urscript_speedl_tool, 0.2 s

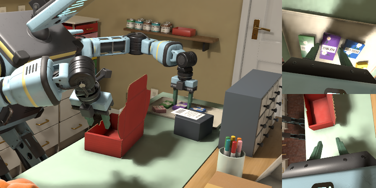R -97 459 1123, 19 85 49, 94 -1 -35, 44. L 225 596 1740, 0 100 0, 83 0 -55, 61. Base. Camera 622, 2 31 95, 100 -6 0

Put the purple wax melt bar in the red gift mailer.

speedl(in_tool([0.000, 0.000, 0.000, 0.00, 0.00, 0.00]), a=5) # right
rq_move(152) # right
speedl(in_tool([0.000, 0.000, 0.033, 0.00, 0.00, 0.00]), a=5) # left
rq_move(171) # left
set_base([0.000, 0.000, 0.00])
